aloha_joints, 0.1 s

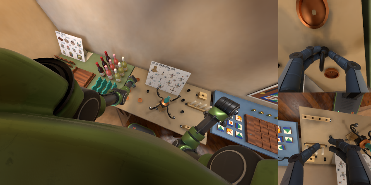R joints 21 -3 126 -31 -99 -135, 401 -399 1141, -1 3 -100, -21 98 3, 22, tips 0 -20 146, 12 19 146, -12 19 146. L joints 7 22 37 -43 -37 -94, 584 310 818, 10 -12 -99, 51 86 -5, 17, tips 0 17 144, 12 -17 146, -12 -17 146. Torso joints 844. Base. Camera 90 23 1828, 39 16 -91, 38 -92 0
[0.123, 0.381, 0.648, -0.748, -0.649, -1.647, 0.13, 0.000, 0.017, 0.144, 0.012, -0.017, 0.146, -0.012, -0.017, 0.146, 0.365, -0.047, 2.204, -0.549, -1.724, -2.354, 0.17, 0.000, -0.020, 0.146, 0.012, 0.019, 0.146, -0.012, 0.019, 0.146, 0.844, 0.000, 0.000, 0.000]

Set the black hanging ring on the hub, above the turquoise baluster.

[0.115, 0.308, 0.846, -0.655, -0.749, -1.764, 0.02, 0.000, -0.003, 0.134, 0.012, 0.001, 0.139, -0.012, 0.001, 0.139, 0.365, -0.048, 2.205, -0.548, -1.723, -2.355, 0.18, 0.000, -0.021, 0.145, 0.012, 0.019, 0.146, -0.012, 0.019, 0.146, 0.844, 0.000, 0.000, 0.000]
